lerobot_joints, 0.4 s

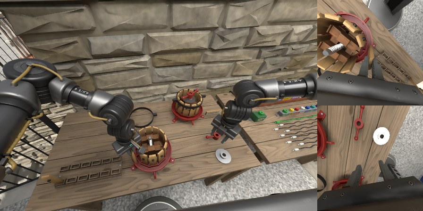R joints 102 53 -124 125 -65 -8 -145, 400 -349 211, 0 1 -100, -83 -56 0, 50. L joints 94 10 -112 123 -70 -8 -125, 376 94 207, 0 1 -100, -55 83 1, 11. Torso joints 878. Base. Camera 130 -9 774, 68 -8 -73, -12 -99 0
{"right_j1.pos": 101.6, "right_j2.pos": 52.6, "right_j3.pos": -124.3, "right_j4.pos": 125.2, "right_j5.pos": -65.1, "right_j6.pos": -7.8, "right_j7.pos": -145.2, "right_grip.pos": 45, "left_j1.pos": 93.5, "left_j2.pos": 10.1, "left_j3.pos": -112.0, "left_j4.pos": 123.2, "left_j5.pos": -70.3, "left_j6.pos": -8.4, "left_j7.pos": -125.4, "left_grip.pos": 10, "t1.pos": 878.1, "forward.pos": 0.0, "left.pos": 0.0, "turn_left.pos": 0.0}

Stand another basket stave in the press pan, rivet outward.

{"right_j1.pos": 101.6, "right_j2.pos": 52.7, "right_j3.pos": -124.3, "right_j4.pos": 125.0, "right_j5.pos": -65.0, "right_j6.pos": -7.7, "right_j7.pos": -145.5, "right_grip.pos": 45, "left_j1.pos": 93.3, "left_j2.pos": 8.8, "left_j3.pos": -111.7, "left_j4.pos": 120.2, "left_j5.pos": -70.2, "left_j6.pos": -7.5, "left_j7.pos": -127.1, "left_grip.pos": 0, "t1.pos": 878.2, "forward.pos": 0.0, "left.pos": 0.0, "turn_left.pos": 0.0}
